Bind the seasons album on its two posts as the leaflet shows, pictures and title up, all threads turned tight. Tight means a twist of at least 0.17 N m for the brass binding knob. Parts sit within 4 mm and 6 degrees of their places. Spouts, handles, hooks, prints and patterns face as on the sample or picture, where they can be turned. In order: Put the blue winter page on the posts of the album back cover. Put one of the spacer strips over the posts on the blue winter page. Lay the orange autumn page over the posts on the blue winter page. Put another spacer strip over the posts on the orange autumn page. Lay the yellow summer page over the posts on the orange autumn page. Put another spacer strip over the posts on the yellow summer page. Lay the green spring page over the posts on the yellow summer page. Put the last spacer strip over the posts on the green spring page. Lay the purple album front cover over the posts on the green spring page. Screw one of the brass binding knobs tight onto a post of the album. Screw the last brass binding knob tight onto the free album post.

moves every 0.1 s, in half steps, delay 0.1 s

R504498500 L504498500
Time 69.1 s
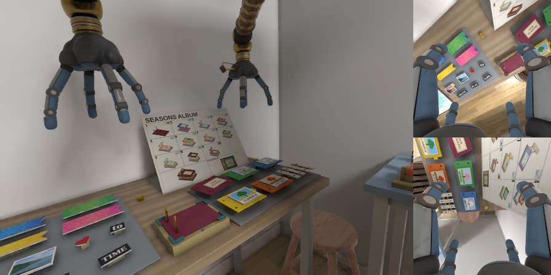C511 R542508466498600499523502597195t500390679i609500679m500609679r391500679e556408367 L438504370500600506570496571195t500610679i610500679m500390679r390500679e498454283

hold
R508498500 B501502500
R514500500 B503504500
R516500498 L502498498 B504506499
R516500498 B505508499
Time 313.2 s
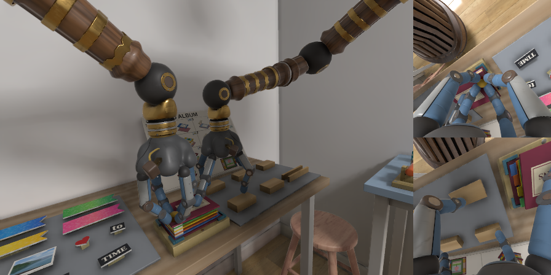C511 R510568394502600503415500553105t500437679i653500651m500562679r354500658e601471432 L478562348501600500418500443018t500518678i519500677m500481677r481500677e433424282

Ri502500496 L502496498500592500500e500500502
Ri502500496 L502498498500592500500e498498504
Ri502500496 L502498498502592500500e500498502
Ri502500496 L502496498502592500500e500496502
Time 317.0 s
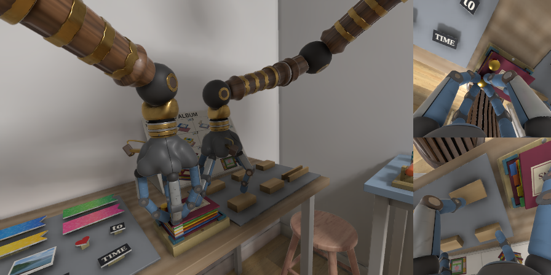C511 R510568394502600504415500553105t500437679i653500650m500562679r354500658e601471432 L478562348500600500470500595017t500518678i518500677m500482677r481500677e442437267

Ri502500496 L502498500500540500500
Ri502500496 L502500500500546500500t500488494i484501491m502517490r518499490
Ri502500496 L502500498500548500500t500489494i485503491r517497490
Ri502500496 L504502498500546500500t500488493i484505490m505518489r518495489e483476536
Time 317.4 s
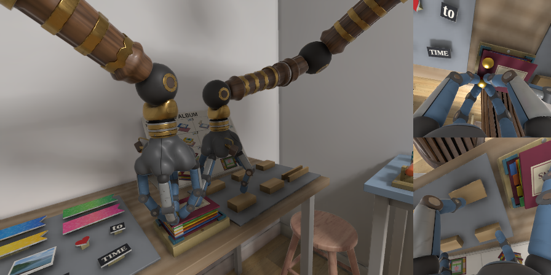C511 R510568394502600503415500553105t500437679i653500651m500562679r354500658e601471432 L477562348500600500504500600017t500518678i517496677m496482677r481503677e434426280

Ri502500496 L504502498498528500500t500486492i481507489m507520488r521494488
Ri502500496 Lt500484490i479508487m509523485r523492485e498504508
Ri502500496 Li478509486m509524484r524492484
Ri502501496 Lr524491484
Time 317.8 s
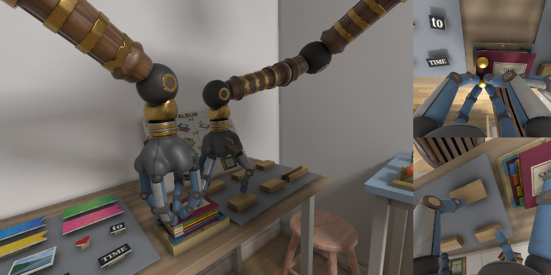C511 R510568394502600503415500553105t500437679i653500651m500562679r354500658e601471432 L478562348500600500516500599016t500518677i517496677m496482677r482504677e433425281

Ri502501496 L502502496500504500500t500483490i478510486m510524485
Ri502500496 L502500498500520500500m510524484r525490484e498498504
Ri502500496 L504500498498534500500t499483490i478511486m511524484e498502504
Ri502500496 L504500498498526500500
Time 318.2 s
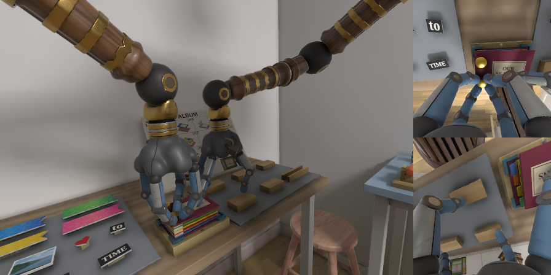C511 R510568394502600503415500553105t500437679i653500651m500562679r354500658e601471432 L478562348500600500529500596016t500518677i517496677m496482677r482503677e434425281

Ri502500496 Lt499483490i477512485r524489484
Ri502500496 L502502496500502500500
Ri502500496 Lt499483490i477512485m512525484r525488484
R502498500i502500496 Lt499487493i482504490m504519489r519496489
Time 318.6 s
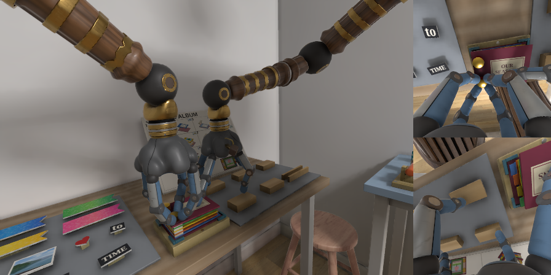C511 R510568394502600504415500553105t500437679i653500651m500562679r354500658e601471432 L478562348500600500532500595016t500518677i517498677m497482677r482502677e433425281

R502492500i502500496 L502500498t500495498i494503497m503507497r507497497
R504482500502500500500i503500496 L502498498t500501500i500499500m499500500r500501500
R514468500502500506500i501500497e510486518 Li501500500m500499500r499500500
R524454501504500512500i499500501 L504498498t500501499i501500499m500498499r499500499
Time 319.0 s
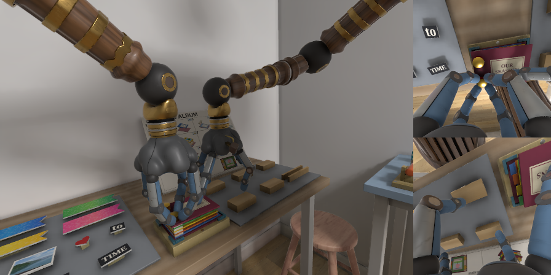C511 R511564394501600505415498553105t500437679i651500653m500562679r354500658e603470434 L477562348501600500533500595019t500520678i519497678m496481678r480503678e433425282

R542448505507500520500i498500502 L504496498t500502499i502500499m501498499r498499499
R558446506507498526500i499500501 L504494498t500502499i503500499m501497499r498499499
R572444508507498530500i500500501e607494547 L502492498t500502500i502500500m500498500r498499500
R578442510509500532500i501500499e613492541 L502490500t500502501i502501501m501498501
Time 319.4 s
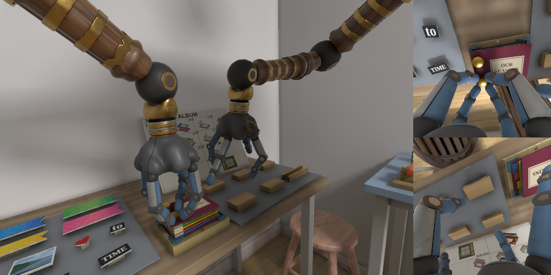C511 R522552396481598509417479551105t500437679i646500657m500562679r354500658e622469445 L478561348500600500533500594025t500522677i521497677m497478677r478502677e433424282

R576444510509500528500i499500500e609492531 L498480498500496502500t500502501i503502501m502498501r498499501e494476508
R568448508507500522500e595492521 L494468496502490504500t500503501i503502501m503497501r497498501e492460512
R550462505504500516500e568492514 L488466496504484508500i503502501m502498501r497498501
R532478503502500510500i501500500 L482468495506478512500i502501501m501498501r498499501
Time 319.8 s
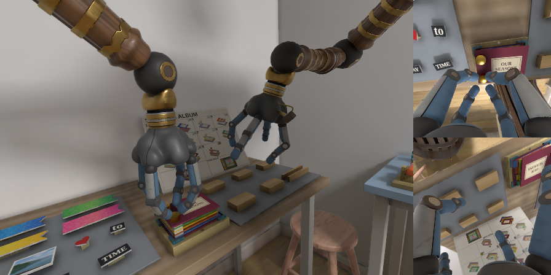C511 R536541398463592514422461550105t500437679i645500658m500562679r354500658e644467450 L476555348497600501526500597030t500525678i524499678m499475678r475501678e433418281

R514490500 L478470491508472514500
R504496498 L474472491508470514500e513492462
L474476493510470514500e507484476
L476476495510470512500
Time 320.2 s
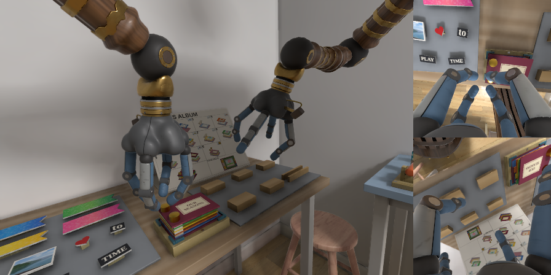C511 R537540398462591515423460550105t500437679i646500658m500562679r354500658e647466451 L469549346486599506504494600031t500525678i525500678m499475678r474500679e436416272

L476472493508468510500
L474472491508468508500e513488472
L472472491508468504500e504466492
L472472493508466502500e500458498
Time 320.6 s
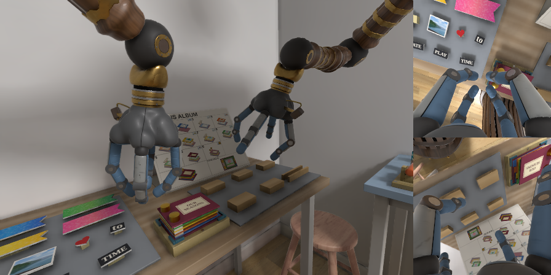C511 R537540398462591514423460550105t500437679i645500658m500562679r354500658e647466451 L463543345479598508480488597031t500525678i525500678m499475678r474500679e439412265

L472474495508470502500e500458502
L476478495506474502500e502470498
L486482494504482502500e502478494
L492486496502488500500e498480504
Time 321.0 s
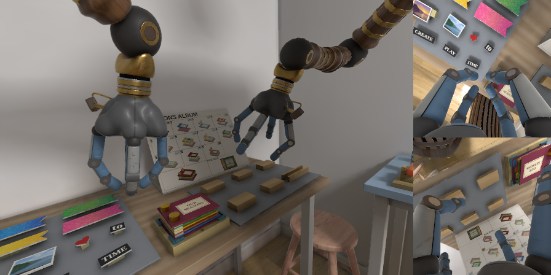C511 R537540399462591514423460550105t500437679i645500658m500562679r354500658e646466451 L457538344477597508461483590031t500525678i525500678m499475678r474500679e440405264

Le496490506
hold
L502500498500500502500
hold
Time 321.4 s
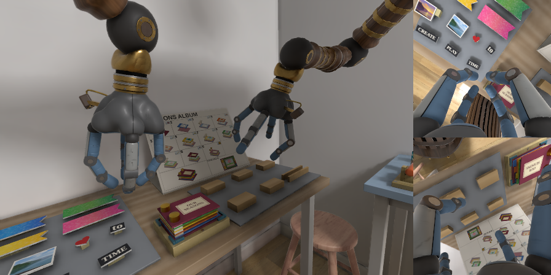C511 R537540399462591514423460550105t500437679i645500658m500562679r354500658e646466451 L456538344477597508458483589031t500525678i525500678m499475678r474500679e440404264

hold
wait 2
R504498500
R506500502
R506500500
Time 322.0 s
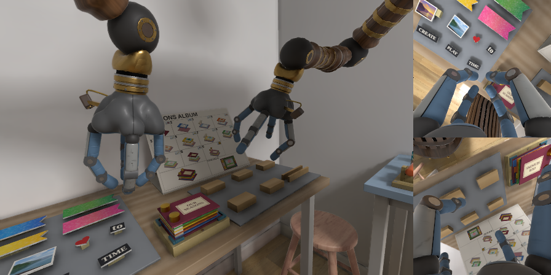C511 R537540399462591514423460550105t500437679i645500658m500562679r354500658e647466451 L456538344476597508458483589031t500525678i525500678m499475678r474500679e440404264

hold
hold
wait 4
L504498500
hold
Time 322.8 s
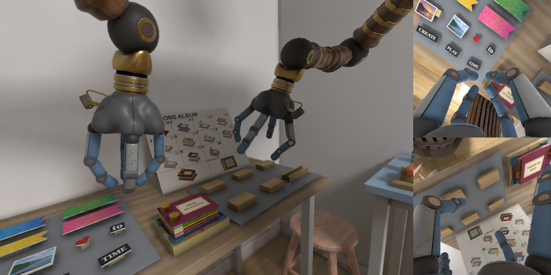C511 R538540399462591514423460550105t500437679i645500658m500562679r354500658e647466451 L456538344476597508458483589031t500525678i525500678m499475678r474500679e440404264

hold
hold
hold
hold
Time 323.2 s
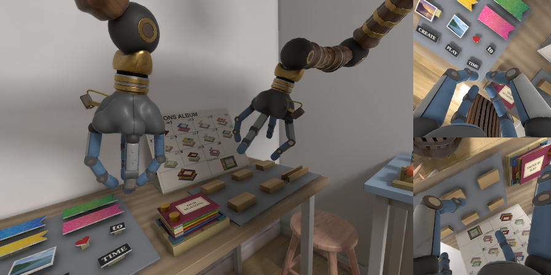C511 R538540399462591514423460550105t500437679i645500658m500562679r354500658e647466451 L457538344476597508458483589031t500525678i525500678m499475678r474500679e440405264

hold
hold
hold
hold
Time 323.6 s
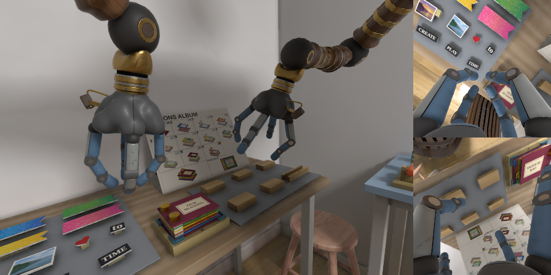C511 R538540399462591514423460550105t500437679i645500658m500562679r354500658e647466451 L457538344476597508458483589031t500525678i525500678m499475678r474500679e440405264

done
